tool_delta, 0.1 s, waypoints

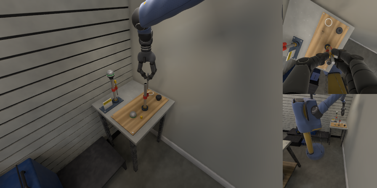R 38 410 663, 6 100 -1, 95 -6 -31, 1, tips 0 -12 176, 15 13 178, -15 10 177. Base. Head 11 40. Camera 1463, 0 65 76, 100 0 0

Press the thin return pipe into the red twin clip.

R490505498499500492499t500513494i500489495m500491496 B500500500 E498501
